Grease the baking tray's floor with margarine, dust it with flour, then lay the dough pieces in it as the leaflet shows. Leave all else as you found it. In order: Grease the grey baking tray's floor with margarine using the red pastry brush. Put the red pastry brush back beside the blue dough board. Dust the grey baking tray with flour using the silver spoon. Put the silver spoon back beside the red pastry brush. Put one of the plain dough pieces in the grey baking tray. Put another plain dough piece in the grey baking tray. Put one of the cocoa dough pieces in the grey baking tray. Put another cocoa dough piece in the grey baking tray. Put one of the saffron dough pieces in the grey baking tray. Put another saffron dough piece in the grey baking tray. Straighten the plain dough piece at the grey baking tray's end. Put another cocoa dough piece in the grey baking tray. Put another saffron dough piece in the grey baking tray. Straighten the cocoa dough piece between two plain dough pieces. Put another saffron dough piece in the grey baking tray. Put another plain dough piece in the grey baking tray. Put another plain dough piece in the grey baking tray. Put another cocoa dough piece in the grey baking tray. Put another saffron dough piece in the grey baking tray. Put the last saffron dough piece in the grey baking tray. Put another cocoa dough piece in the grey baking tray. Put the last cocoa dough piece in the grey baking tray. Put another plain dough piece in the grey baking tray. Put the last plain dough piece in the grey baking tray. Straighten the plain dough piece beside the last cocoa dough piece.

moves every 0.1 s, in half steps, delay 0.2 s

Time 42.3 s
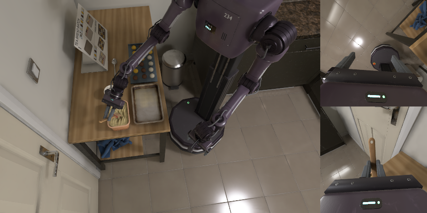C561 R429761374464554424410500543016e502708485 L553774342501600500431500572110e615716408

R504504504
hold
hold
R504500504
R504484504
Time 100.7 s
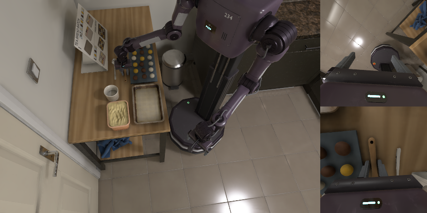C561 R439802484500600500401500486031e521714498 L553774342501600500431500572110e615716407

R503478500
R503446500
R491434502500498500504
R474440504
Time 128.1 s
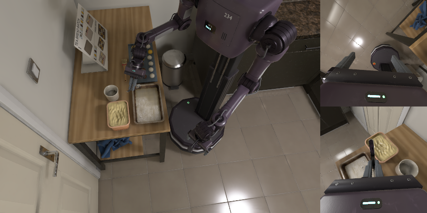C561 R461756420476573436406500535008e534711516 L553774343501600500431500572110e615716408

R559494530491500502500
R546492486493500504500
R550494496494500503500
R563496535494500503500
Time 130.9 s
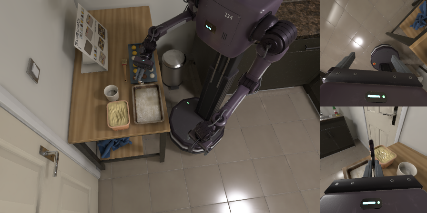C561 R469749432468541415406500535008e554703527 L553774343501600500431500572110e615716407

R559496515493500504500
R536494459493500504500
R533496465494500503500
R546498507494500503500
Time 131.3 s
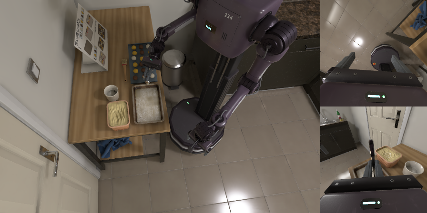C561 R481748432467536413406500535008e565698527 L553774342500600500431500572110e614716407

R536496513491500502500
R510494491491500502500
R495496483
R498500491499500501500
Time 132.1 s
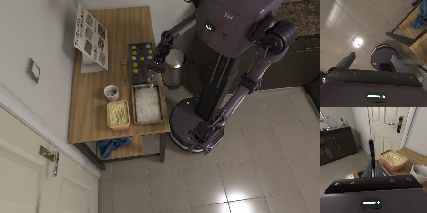C561 R487748427466529411407500536008e570697525 L553774342501600500431500572110e614716407

R487494506494496500500
R449484521482490498500
R419480532475484496500
R403482533476480494500
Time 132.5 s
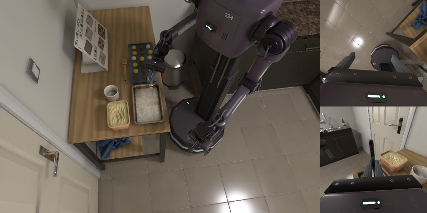C561 R485747428468526409406501533008e568697525 L553774342500600500431500572110e615716407

R399488526485476495500
R403496515495472497500
R405502505504470499500
R403506493514472501500
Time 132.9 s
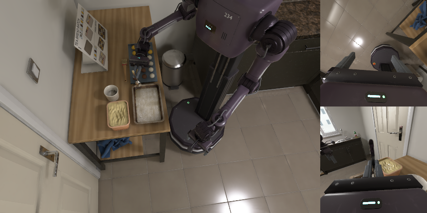C561 R463744435485512402402509516008e542703529 L552774342501600500431500572110e614716407

R403508482521478503500
R402510472527488506500
R407514465531498510500
R416526460530506513500
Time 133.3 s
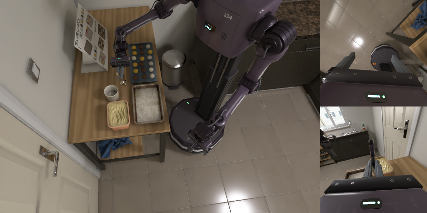C561 R441746432503523403400508498008e507699525 L552774342501600500431501572110e615716407

R437540465526510511500
R469550480
R495558491
R504558496
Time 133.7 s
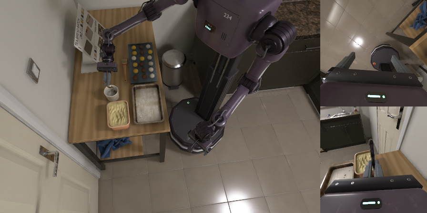C561 R423753425498542409400501502008e491694514 L553774342501600500431500572110e615716408

R504556496
R506558495
R503550495507500502500
R503534495520500501500
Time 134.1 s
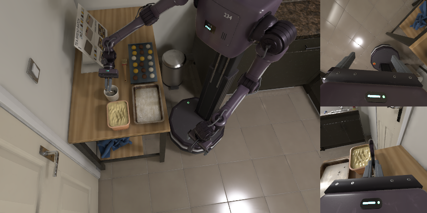C561 R423767424498542409400501503008e486694505 L553774343501600500431500572110e615716408

R504520499531500499500
R506514500534500499500
R504514499534500499500
R503512495534500499500e496500487
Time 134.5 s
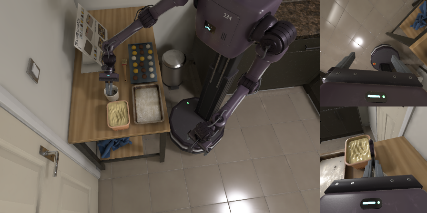C561 R423775423498557418400500503008e485694501 L553774342501600500431500572110e615716408

R502508490535500501500
R502502485535500501500
R504496483534500499500
R504492483534500499500
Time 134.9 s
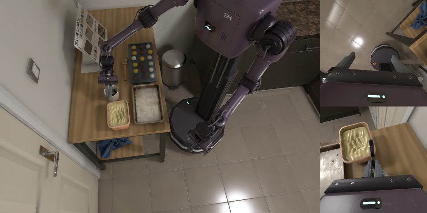C561 R423778421498576435400500503008e485694500 L553774342501600500431500572110e615716408

R504490486534500499500
R504486486534500499500
R502476487533500500500
R502458485527500500500
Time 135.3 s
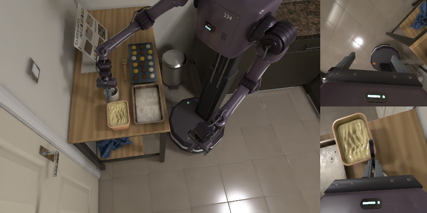C561 R423776418499590457400500503008e481691493 L553774342501600500431500572110e615716408

R502454487520500501500
R505472493511498501500
hold
hold
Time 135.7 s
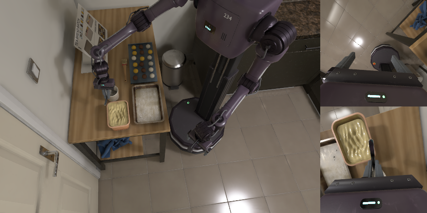C561 R423769414499597474400499503008e477687485 L553774342501600500431500572110e615716408

hold
hold
hold
R506496500
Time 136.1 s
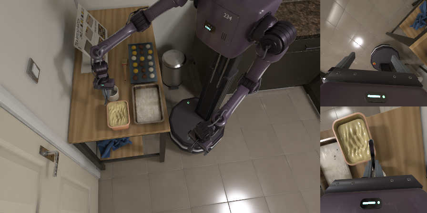C561 R423769415499597475400500502008e476687484 L553774342501600500431500572110e615716408

hold
hold
R543492491490506501500
R582486480482512500500
R600484477479516503500
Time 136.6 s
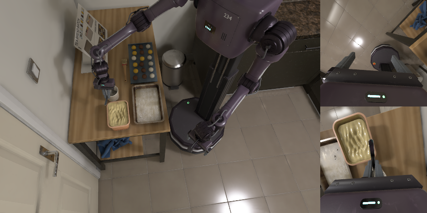C561 R423769415499597475400500502008e476687484 L553774342501600500431500572110e615716408

R603480474476522503500
R606480475476524503500
R599482476479524503500
R571480514474516504500
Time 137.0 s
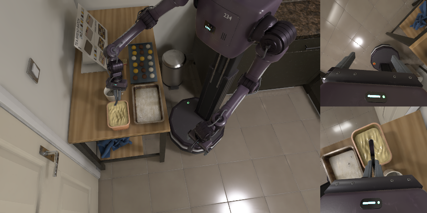C561 R443766410493592460401499515008e487696502 L553774343501600500431500572110e615716408

R541474557468506507500
R513476542474500507500
R493486498486498505500
R492494510493498501500
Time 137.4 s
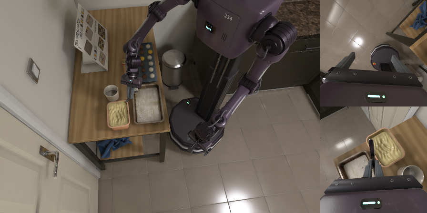C561 R459761413484582445404500528008e499696522 L553774342501600500431500572110e615716408

R506496551496500501500
R506494527494500503500
R498492467494500503500
R500492470494500503500
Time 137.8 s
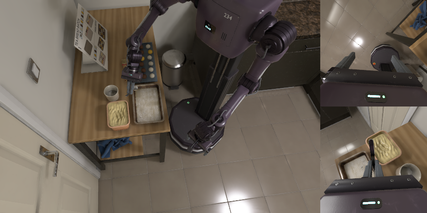C561 R458759418483577438404500527008e501692530 L552774342501600500431500572110e615716407

R512494511494500503500
R509496513494500503500
R496494487494500503500
R498494510494500503500
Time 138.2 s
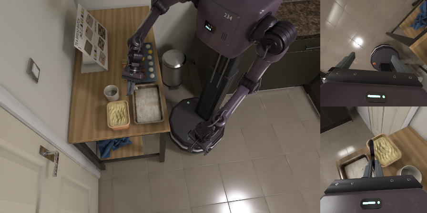C561 R458758416481573435404500527008e503693530 L553774342501600500431500572110e615716407

R513494556496500501500
R515494556496500501500
R509496525
R503498503
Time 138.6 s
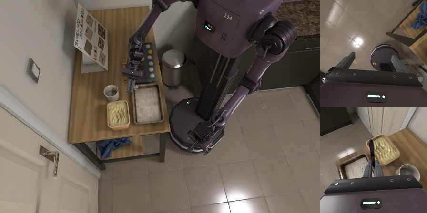C561 R459757420480571432404500527008e505690535 L553774342501600500431500572110e615716407

hold
hold
hold
hold
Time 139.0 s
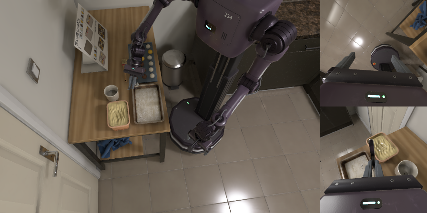C561 R459757423480570431404500527008e506688537 L553774342501600500431500572110e615716407

hold
hold
hold
hold
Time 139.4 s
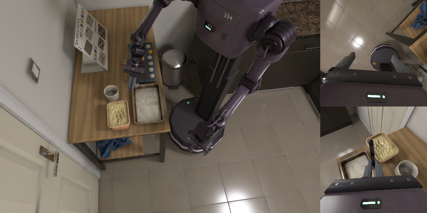C561 R459757423480570431404500527008e506688537 L553774342501600500431500572110e615716407

R528504472503506500500
R553508445504510499500
R560506432507512499500
R562504431507510499500
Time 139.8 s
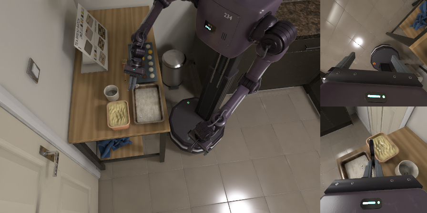C561 R461757421479570432404500529008e506690536 L552774342501600500431500572110e615716407

R562504431509504498500
R560504432507498496500
R558500429507490496500
R556496439506484497500
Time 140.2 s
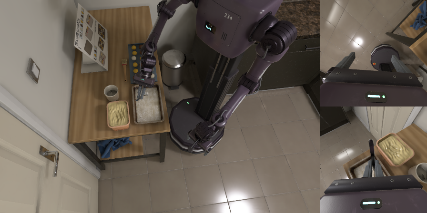C561 R474759406476574437406499535008e511701525 L553774342501600500431500572110e615716407

R544488501491488502500
R530480554476496506500
R515480529476500506500
R501488483487500504500
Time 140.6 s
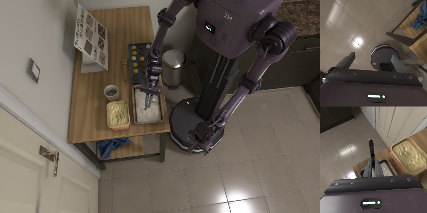C561 R485759396482575437404500527008e512705519 L553774342501600500431500572110e615716407

R506496497494500503500
R515496532494500503500
R505494512494500503500
R487494477494500503500
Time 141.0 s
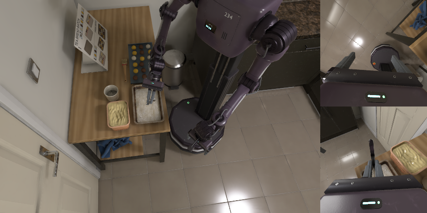C561 R488756399480567428404500527008e514702526 L553774343501600500431500572110e615716407

R490494498496500501500
R503496540496500501500
R506496540496500501500
hold
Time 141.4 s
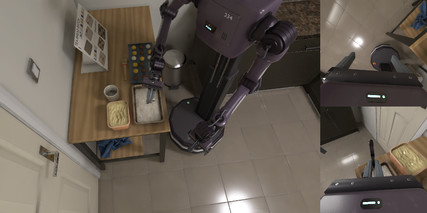C561 R487755400479563425404500527008e515701528 L553774342501600500431500572110e615716407

hold
hold
hold
hold
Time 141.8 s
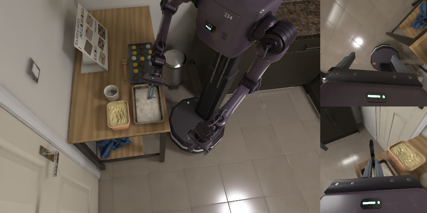C561 R487755405479562424404500527008e515698532 L553774343501600500431500572110e615716407

hold
R501500504
R500500503
hold
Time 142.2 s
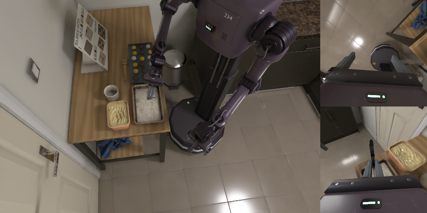C561 R487755404479562424404500527008e515698532 L553774342501600500431500572110e615716407

hold
hold
R492506488514500495500
R476510479527500492500
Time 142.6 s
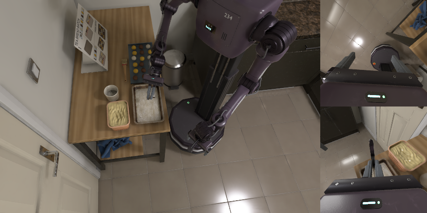C561 R487755405479562424404500527008e515698532 L553774342501600500431500572110e615716407

R445506490522496494500
R420504510510492499500
R410504522504492499500
R409502525504492499500
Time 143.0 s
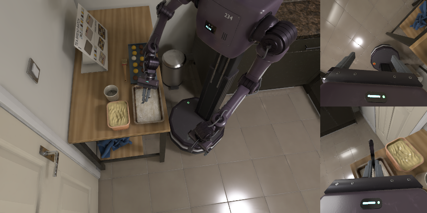C561 R478757402483572433403500525008e509700525 L553774342501600500431500572110e615716407

R410500522504490499500
R410500519504490499500
R409500515507488499500
R409500515507488499500
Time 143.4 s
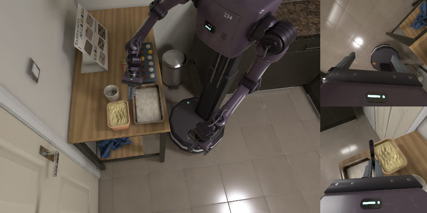C561 R457758407488575434402500518008e499697521 L553774343501600500431500572110e615716408

R409500515507492499500
R410500516507494499500
R411500515507498502500
R416498514507500502500
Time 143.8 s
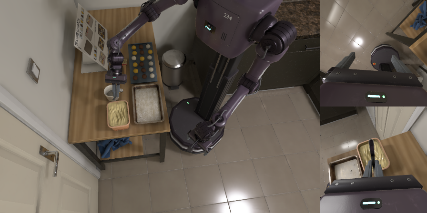C561 R436758410494578438401501511008e489693513 L553774342501600500431500572110e615716407

R450498507
R487496501
hold
hold
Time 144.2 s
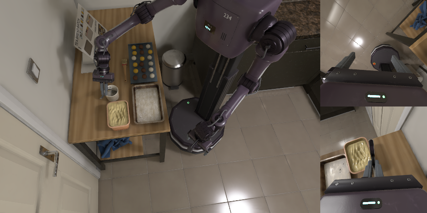C561 R421759413495580440400501510008e480689503 L552774342501600500431500572110e615716408

hold
hold
R502498509484500501500
R505498517469500504500
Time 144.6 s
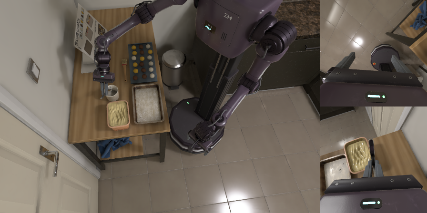C561 R422759413494580440400500510008e481689503 L553774343501600500431500572110e615716408

R506498527463500504500
R507496532463500504500
R507496532463500504500
R505496530463500504500
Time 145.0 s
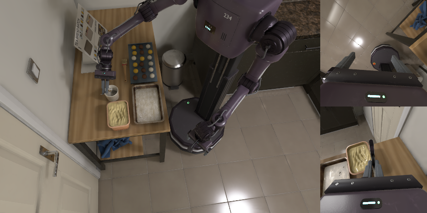C561 R422759417493565424400500510008e485691510 L553774342501600500431500572110e615716408

R505494530464500505500
R507492532466500504500
R505492530467500502500
R506494527473500503500
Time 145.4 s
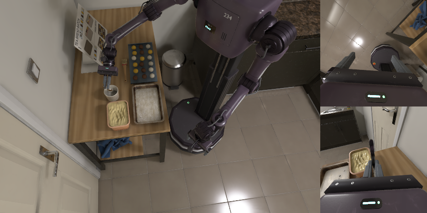C561 R423758424491542409400500509008e491694515 L553774342501600500431500572110e615716408

R507494529480500502500
R507494532487500501500
R505494509
R502490482
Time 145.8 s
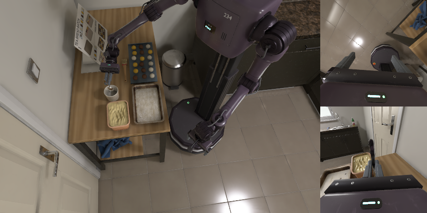C561 R423757431491524403400500510008e492695515 L553774342501600500431500572110e615716408

R503468479508500500500
R502450490514500501500
R504462499510500499500
hold
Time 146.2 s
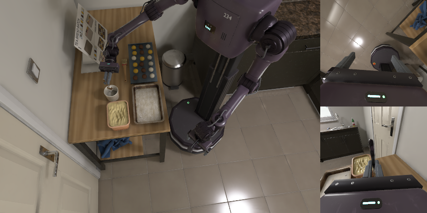C561 R423753429491527404400500510008e493695517 L553774342501600500431500572110e615716408

R503498500500500500500
hold
hold
hold
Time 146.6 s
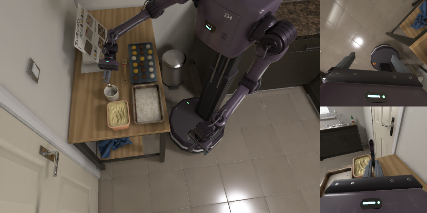C561 R423750429491529405400500510008e494694520 L553774343501600500431500572110e615716408

R507496499
hold
hold
hold
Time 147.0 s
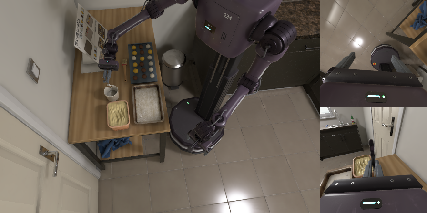C561 R423750428491530405400500510008e494694520 L553774342501600500431500572110e615716408

R508500509515498502500
R514504522532498503500
R517508543538498503500
R519514561539498505500
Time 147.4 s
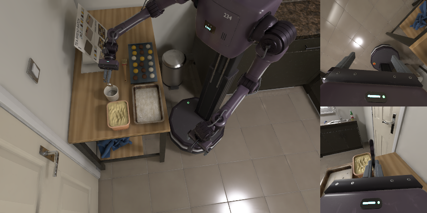C561 R424750430491537408400498509008e494693521 L553774342501600500431500572110e615716408

R516526569538498506500
R514540573537496505500
R511552576538496503500
R510560577538496503500
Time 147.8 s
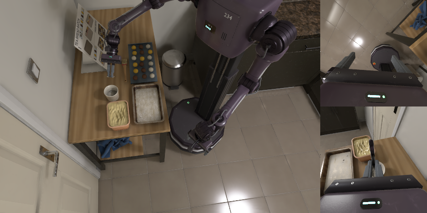C561 R427755443490562422400493506008e496687531 L553774343501600500431500572110e615716408

R510562577538496503500
R506562578538496503500
R502560577538494503500
R497554572538494501500
